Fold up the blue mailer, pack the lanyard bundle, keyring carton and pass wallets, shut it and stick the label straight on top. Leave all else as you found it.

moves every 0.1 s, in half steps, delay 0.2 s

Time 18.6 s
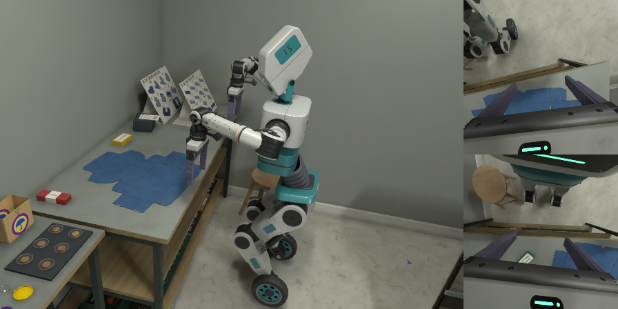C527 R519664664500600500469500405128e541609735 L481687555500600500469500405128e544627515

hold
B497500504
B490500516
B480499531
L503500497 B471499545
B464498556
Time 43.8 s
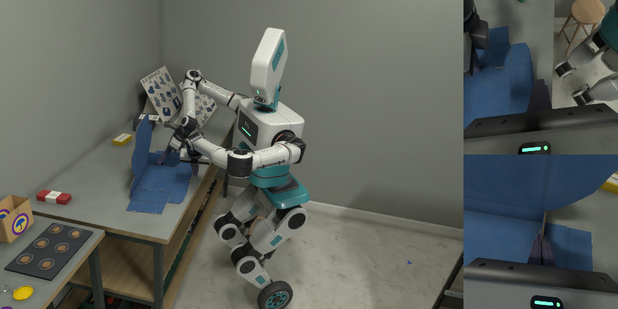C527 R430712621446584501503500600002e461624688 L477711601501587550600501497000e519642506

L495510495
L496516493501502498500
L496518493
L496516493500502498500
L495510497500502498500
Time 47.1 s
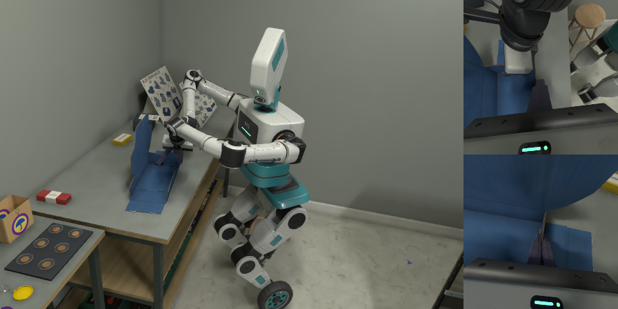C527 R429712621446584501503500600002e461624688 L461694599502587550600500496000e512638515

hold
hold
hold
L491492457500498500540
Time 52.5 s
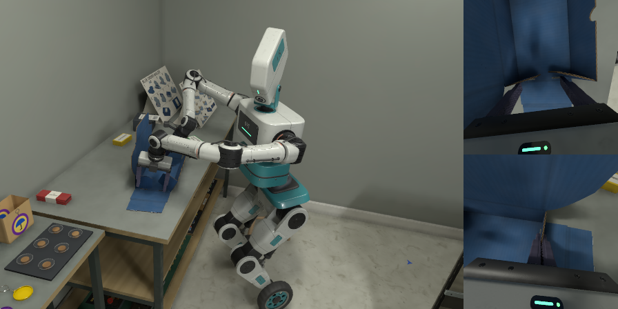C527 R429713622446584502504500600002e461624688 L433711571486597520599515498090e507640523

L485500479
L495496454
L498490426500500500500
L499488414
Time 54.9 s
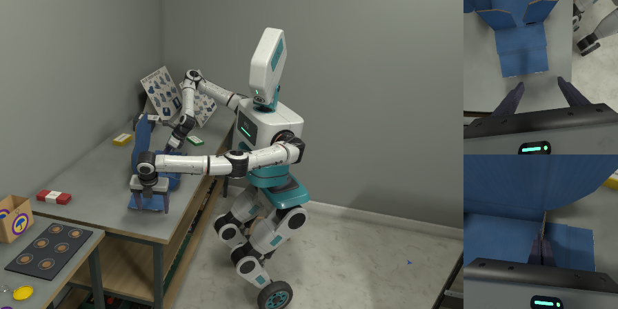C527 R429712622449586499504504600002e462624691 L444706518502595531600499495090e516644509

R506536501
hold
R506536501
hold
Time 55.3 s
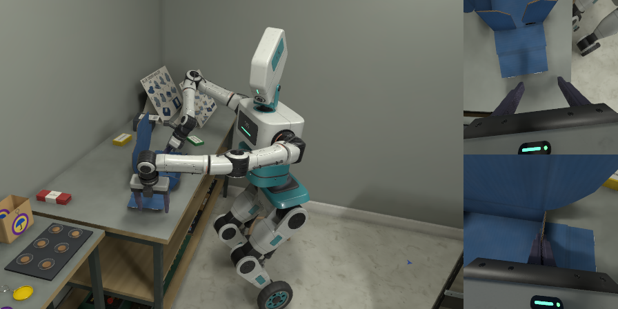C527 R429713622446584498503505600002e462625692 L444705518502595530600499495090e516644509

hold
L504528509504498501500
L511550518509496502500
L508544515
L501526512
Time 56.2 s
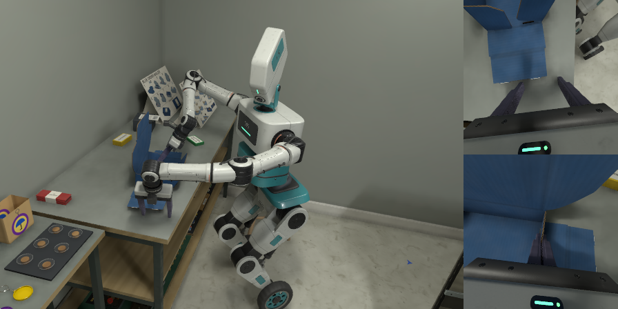C527 R429713622446584498503505600002e462625692 L446714523500594534600501497090e520648504

L497462523
L499466531
L504488542
L509512547500504498500
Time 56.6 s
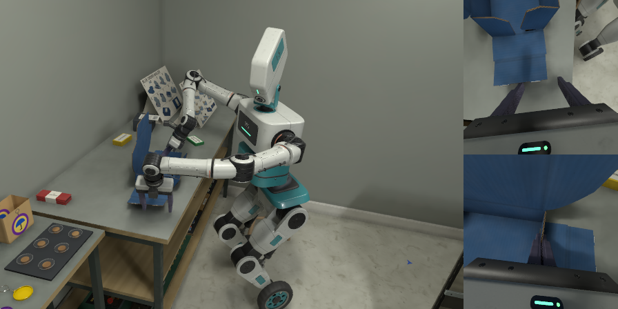C527 R429713622446584498503504600002e462625691 L446707526500594533600501499090e521643504

L515530546496502499500
L518538541496502499500
L523536536498502499500
L528532532497502497500
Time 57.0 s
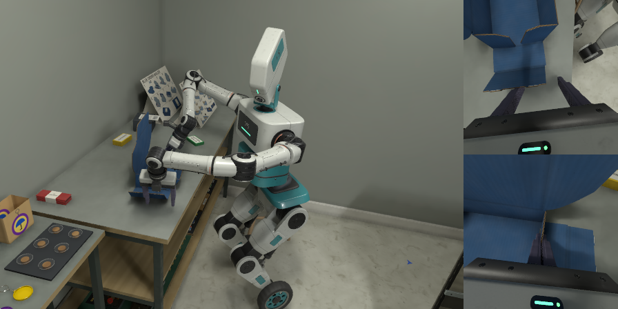C527 R429713622447584498503504600002e462625691 L449710534499595531600501499090e523644502

L525528535
L507510529
L499490521504504499500
L497478513506502501500
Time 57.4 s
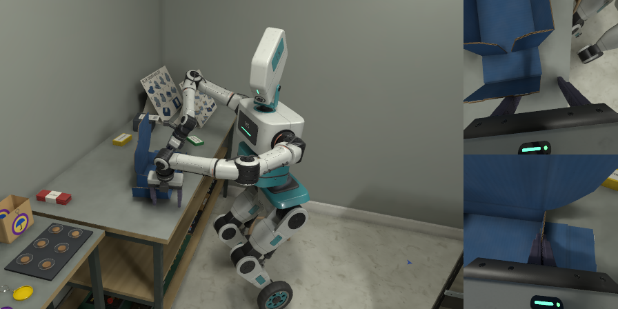C527 R429713622447585498503505600002e462625692 L453714541500595530600501498090e525644500

L498470515509502502500
L499468521510502506500
L499472531509496510500
L500474541509488510500e523484484
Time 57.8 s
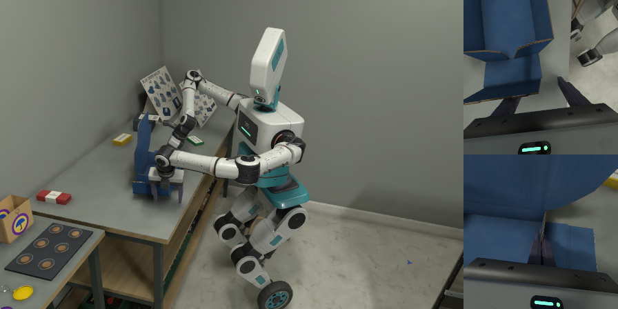C527 R429713622448585498504505600002e462625692 L453710543499594533600501498090e525644500

R504536501503498495500 L501480547506480509500
R506534501504498493500 L502486549506476507500
R506534501506498492500 L500486549507474504500
R506534501506498492500 L493484547507474504500
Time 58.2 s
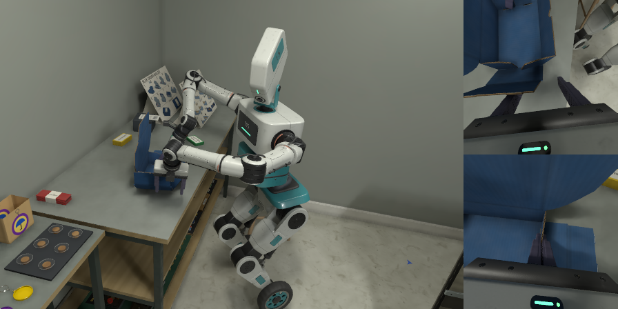C527 R429713622447585498503504600002e462625691 L454704551488592537599509509090e530641496

L472480536505482511500
L450476525504494516500
L448478525501508520500
L455486527497518523500
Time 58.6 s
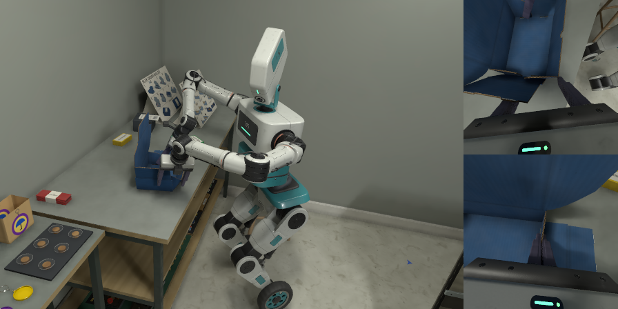C527 R429713622447585500504503600002e461625690 L452701559477590537595514527090e532638496

L471494534493528522500
L484504537484534520500
R508532498e491498465 L497518538470532513500
R505526497 L502530541456528507500
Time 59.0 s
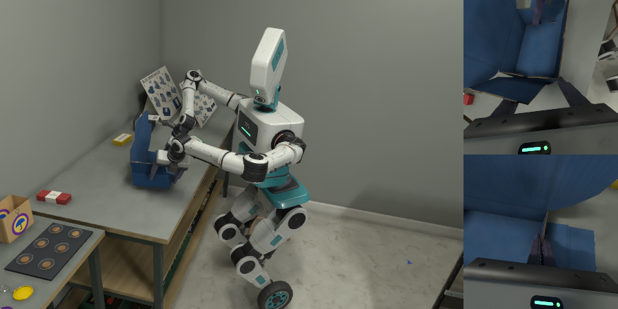C527 R428713622448585498505505600003e462625692 L444698561466586539594527521090e531639496

R503516495 L503534538457518500500
R500508492513496495500 L500538527462510495500
R502508489 L496526517
L498518517483508496500
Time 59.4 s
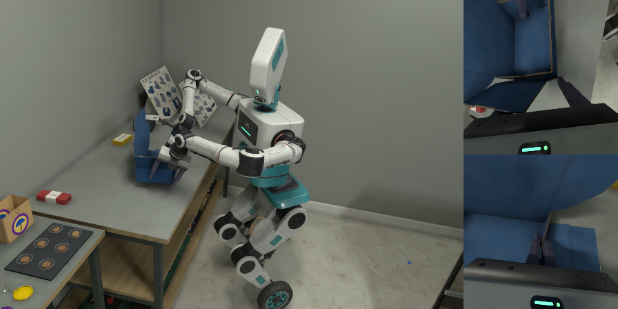C527 R428712623449586498505505600006e462624693 L444702564464590525593536504090e526636500

R504506491 L498502511487504499500
R504508491 L498498515489504498500
R510522491 L496492526493506496500
R514536490501492498500 L494488536498508492500
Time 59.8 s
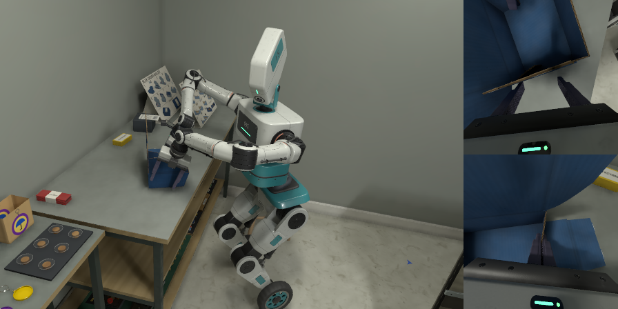C527 R428712623449586503506500600002e462623690 L444705565466593514594535501090e522633505

R517538492 L492494541504516491500
L491506539506528490500
L505514530502550491500
L518518522495572495500e496514501
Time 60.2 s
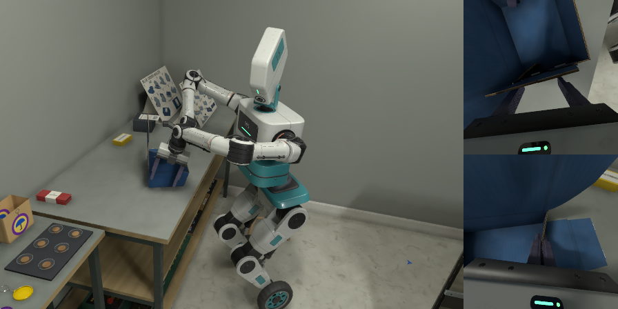C527 R428713623446584503507501600003e461624689 L444703566471595509596529501089e518631510

R515534484 L516518515488584501500
L513524511480590503500
L502530508478594503500
L492534508475596500500
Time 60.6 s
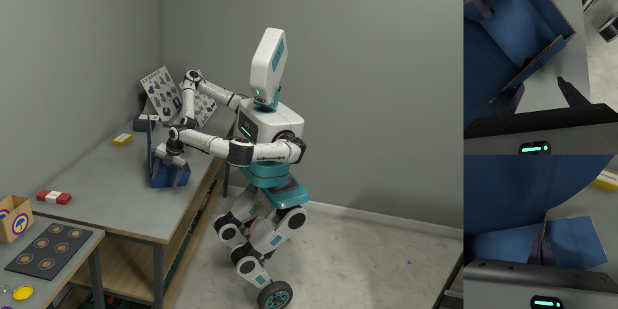C527 R428713624446584505508500600003e461624688 L446705562476597510587526458089e519633508

L482538511472596496500
L477540516471596493500
L470542522469596493500
L467542525469588493500
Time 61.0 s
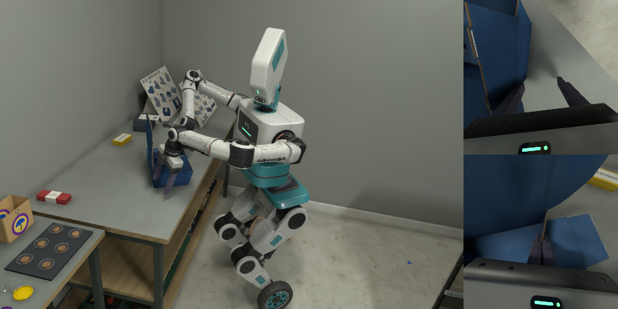C527 R428713624446584505508500600002e461624688 L441705557474596505545517412087e517635510

L480542528480558493500
L494542534487528491500
hold
hold
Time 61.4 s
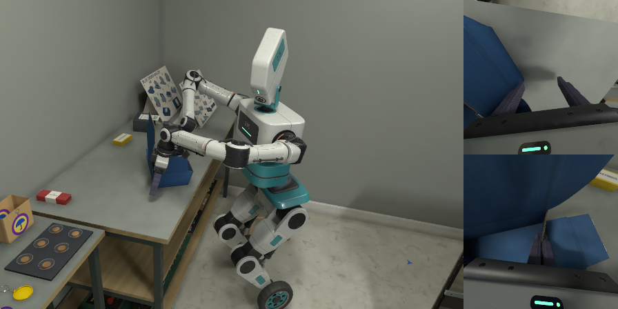C527 R428713624446584505508500600002e461624688 L436705556475597506502507400088e515637512

hold
R504532491499494494500 L501520514491504496500
R498534499500498498500 L503506497498498499500e505488497
R496534499502498500500 L521500495501488496500
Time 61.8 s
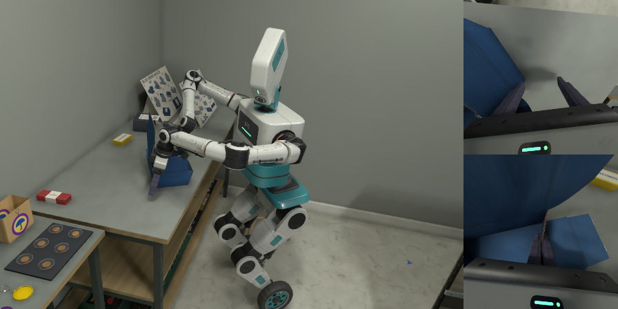C527 R428713624446584505508500600002e461624688 L436706556475596507501508400088e515637512

L539498501506476490500
L551498508514466488500
R497530503 L558502509518456487500
R497518503504498493500 L564504511528440487500
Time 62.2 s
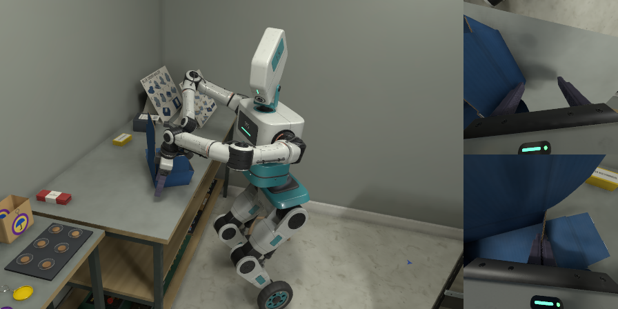C527 R428713623445583504509501600002e461624688 L442705556476597510516514402090e519636508

R497506503506498490500 L569506520536426487500
R496502501506498490500 L570504524538418487500
R499506502503498495500 L565500529536418487500e549496465
R499520502500500502500e496504493 L552496535533416484500e534490479
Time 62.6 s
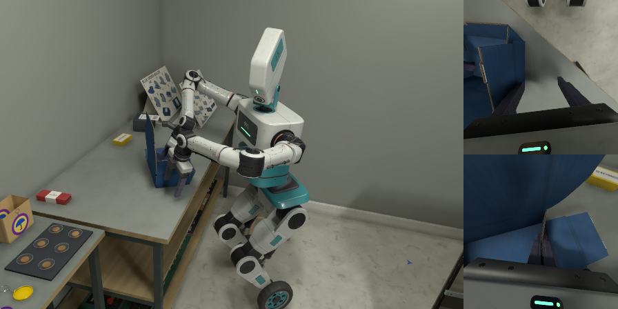C527 R428713623448585505508499600002e461624688 L459706560476595521567532433090e531637496

R499534502499500506500e493510487 L539494540532416478500e515490492
R501534504 L533494541531416476500e506490499
L531494542531416476500e506490499
R501534506 L530496538530418478500e506490499
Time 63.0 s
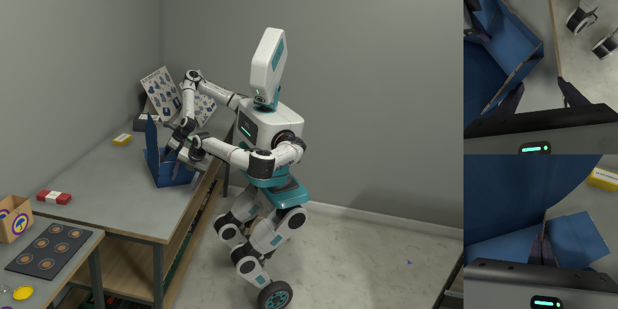C527 R428713623444583503508501600002e461624688 L468704567473592527594532486090e535635494

L527496535526426481500
L516498523519452485500
L505500511508480492500
L499502502
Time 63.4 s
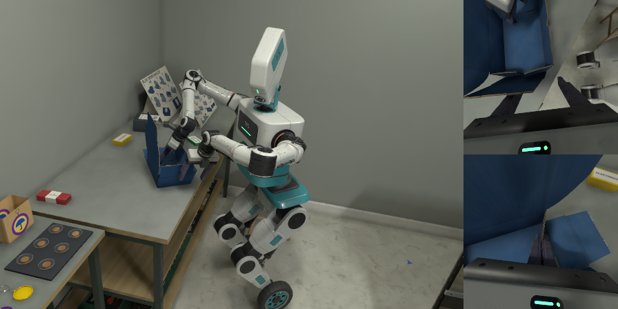C527 R428713623444583503508501600002e461624688 L475703576470591530587514547090e536632494

L498502500500500500500
hold
hold
hold
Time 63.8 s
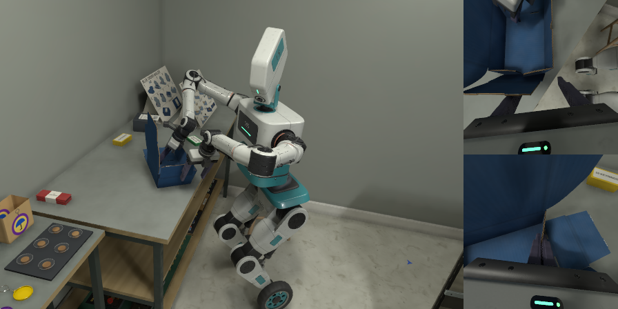C527 R428713623444583503508501600002e461624688 L475703576470591530586513549090e536632494

hold
hold
L496500499
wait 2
L498502500
hold
L494502508500492502500
L489500521501478504500
L479492530500472508500
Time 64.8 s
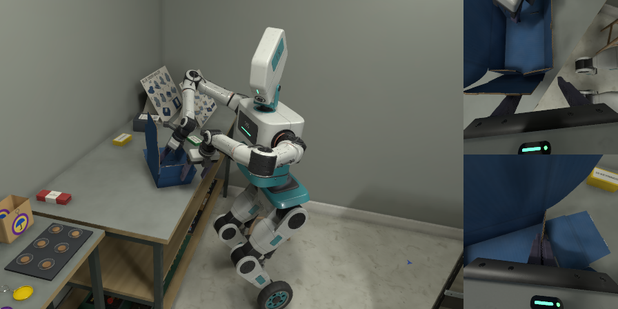C527 R428713623444583503508501600002e461624688 L475702576469591529586513550090e536632494

L463480527499476515500
L455474519497484519500
L455476511492496525500e484476520
L464482511487508524500
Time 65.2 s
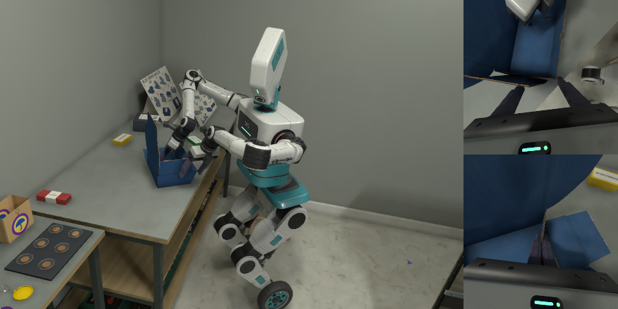C527 R428713623444583503508501600002e461624688 L471700581459588523575518563090e531628499

L476492518486516518500
L483502523484522510500
L487510524484524502500
L488514517486522493500
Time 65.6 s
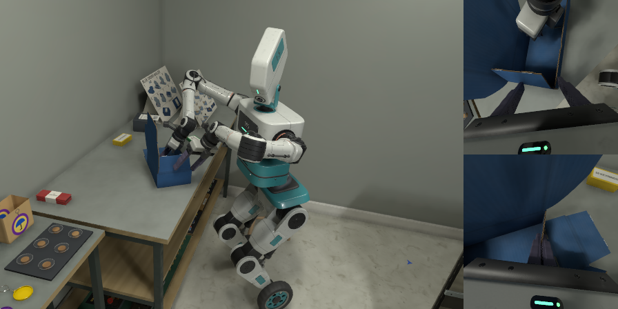C527 R428713623444583503508501600002e461624688 L464696584445582517572536559090e527624504

L492518510488522486500
L495516503492518485500
L496512501496510491500
hold
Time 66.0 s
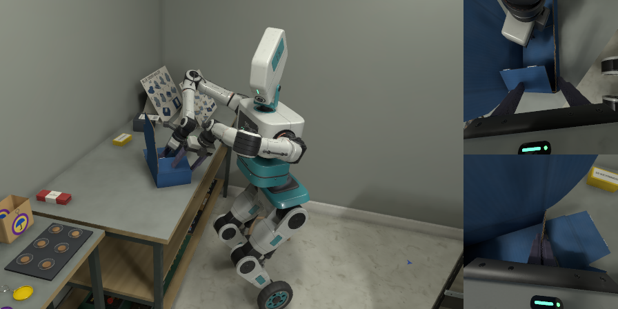C527 R428713623444583503508501600002e461624688 L462697587452586516583538542090e523623509

hold
L497506503518504500500
L495502505536506504500
L494508508538508505500e543550442
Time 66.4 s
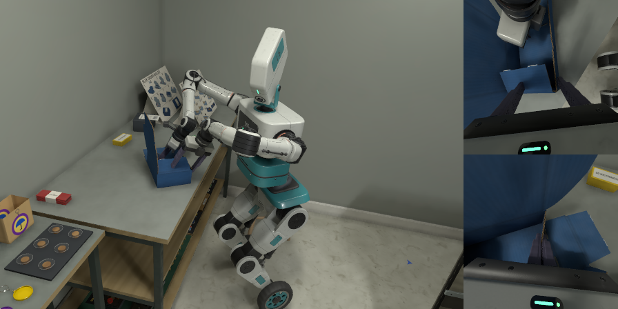C527 R428713623444583503508501600002e461624688 L462698587454587518584537540090e524625506

L492516510531508507500
L492526510519506503500
L494534508
L495538505
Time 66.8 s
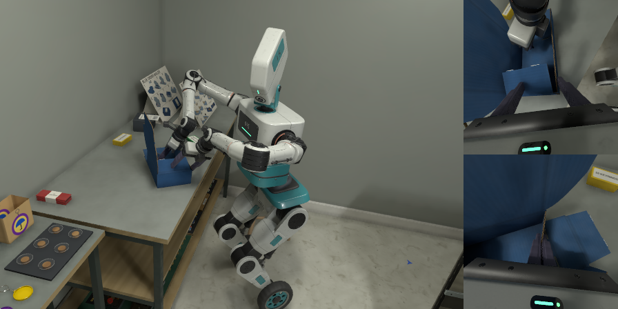C527 R428713623444583503508501600002e461624688 L462697588450577539584532544090e531632497

L497540503
L498540500
L500536498
L501532498
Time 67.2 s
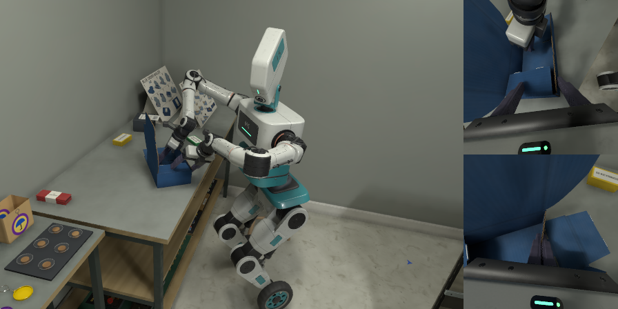C527 R427713623445583503508501600002e461624688 L461699589448574542583534544091e532635496

hold
hold
hold
hold
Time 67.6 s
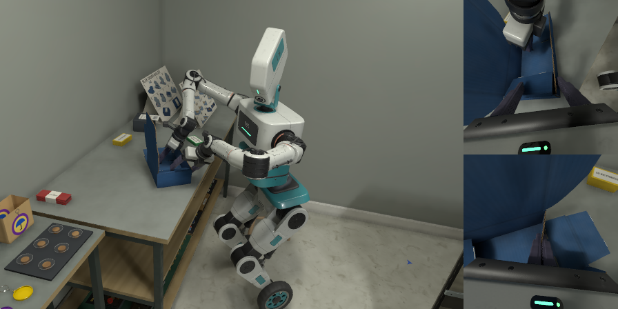C527 R427713623445583503508501600002e461624688 L461701589448574542584534543091e531636496

hold
hold
hold
hold
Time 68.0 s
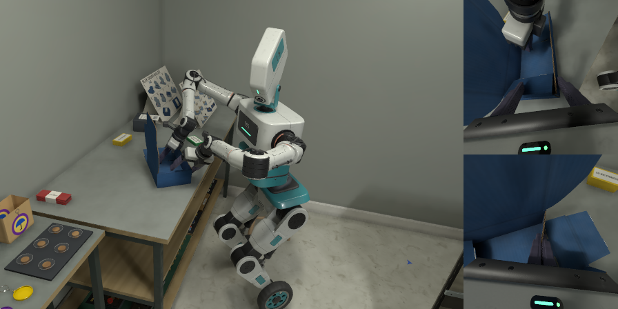C527 R427713623445583503508501600002e461624688 L461701589448574543584533543091e531636496

hold
hold
hold
hold
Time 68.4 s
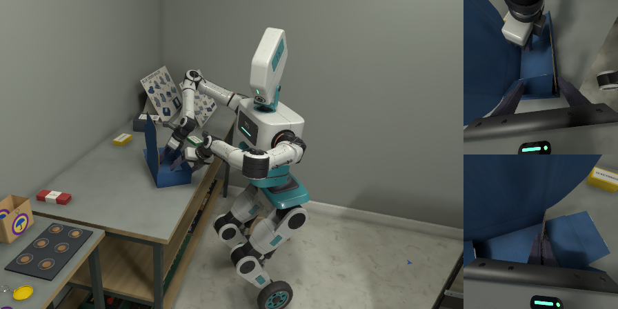C527 R427713623445583503508501600002e461624688 L461701589449575542584533543091e531636496

hold
hold
hold
hold
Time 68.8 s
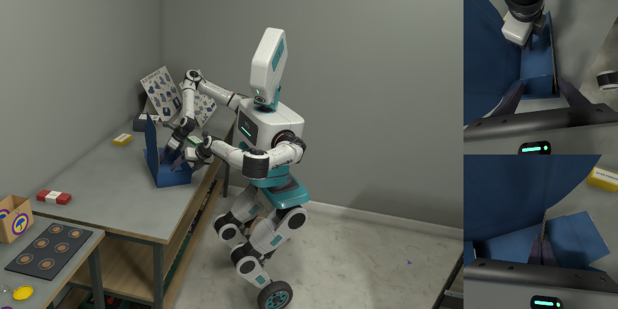C527 R427713623445583503508501600002e461624688 L461701589449575542584533544091e531636496

R501532504
R499520502503500495500
R496506501503498495500
R495504505503488495500 L501518496
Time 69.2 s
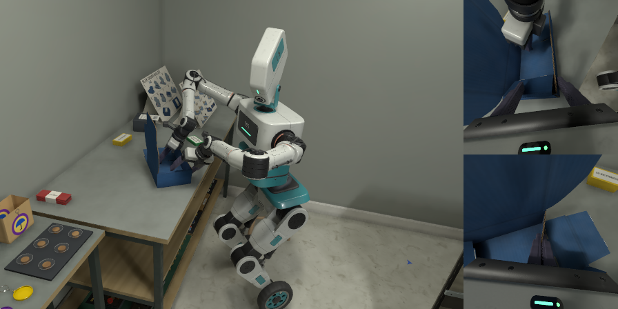C527 R427713623445583504508501600002e461624688 L461701589449575542584533544091e531636496

R496504509503476495500
R496504516501468498500e511522563
R495504520502462500500e517532578
R495504520500462500500
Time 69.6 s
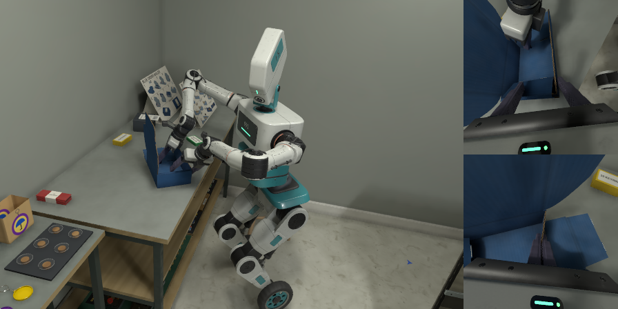C527 R427713624447584497495500600002e463626696 L461702589450575543584531544090e531637496

R494504518500466500500
R495504514502476500500e517526545
R496506509500488500500e509528527
R497518505498496500500e503520512
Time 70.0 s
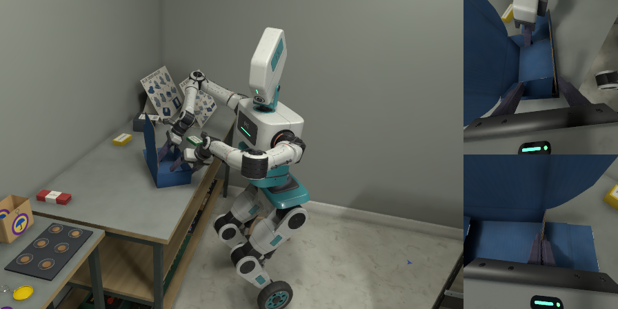C527 R427713627449584482467500595002e468631710 L461703589450575543584531544090e531637496

R497528503499500502500
R499530504
R499532504500502498500
hold
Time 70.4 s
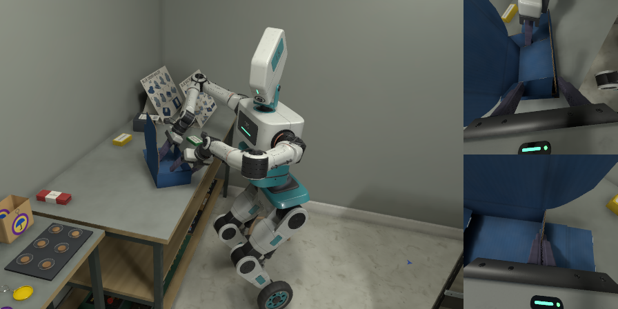C527 R426713628448583479463500593002e469633713 L461703589450575543584531544090e531637496

hold
L502494491489494490500
L504478483482486486500
L514476466483474481500
L529484452488466478500
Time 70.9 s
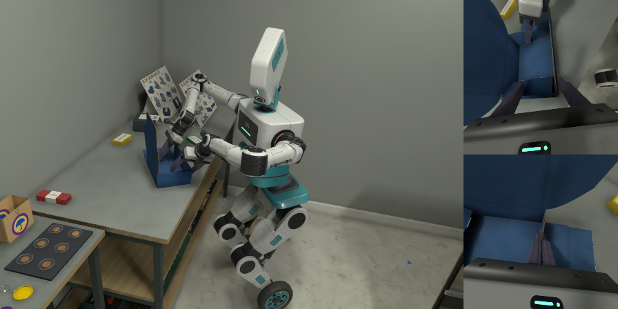C527 R426713628448583479463500593002e469633713 L462700587452580535584531546090e529632499

L544496446495474479500
L551504455504488483500e546494470
L555524466506494484500
L553536481506498484500
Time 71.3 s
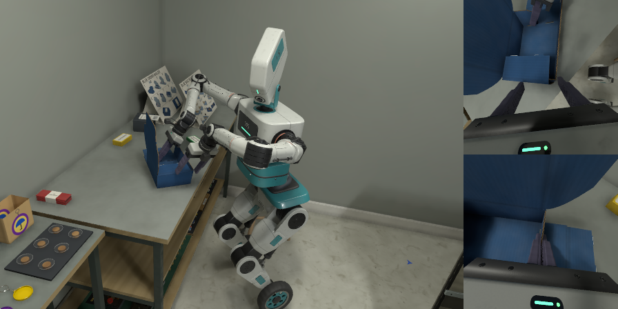C527 R426713628447582479463500593002e469634713 L471698577458588524578521559090e535627496

L526532506503500489500
L494514526501500496500
L475498533500496500500
L467490527499494504500
